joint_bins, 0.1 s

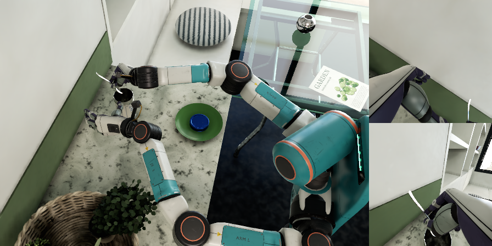R joints 114 28 -97 58 -127 73 -69, 812 -269 198, 57 15 -81, 38 -92 10, 2, tips 14 38 122, 24 56 122, 6 53 123, -8 30 68, -17 31 61. L joints 102 12 -79 68 36 -48 133, 783 -103 249, 51 -79 -34, -84 -55 0, 93, tips 15 10 122, 22 -103 119, 5 -104 123, -12 -106 120, -28 -101 98. Torso joints 299. Camera 357 608 1210, 12 -60 -80, -97 -23 3

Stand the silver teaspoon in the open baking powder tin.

127 130 128 131 127 128 130 0 128 128 128 128 128 128 128 128 128 128 128 128 128 128 128 128 128 128 128 128 128 128 255 128 128 128 128 128 128 128 128 128 128 128 128 128 128 128 128
